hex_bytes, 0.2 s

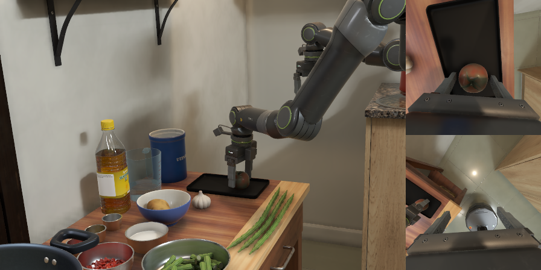R 355 331 1645, 0 100 0, 94 0 35, 110. L 88 558 1498, -7 100 6, 63 0 78, 80. Camera 1351, -1 26 97, 100 5 0

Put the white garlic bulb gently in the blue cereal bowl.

8008008008008008000007FD7FE73D800800800469
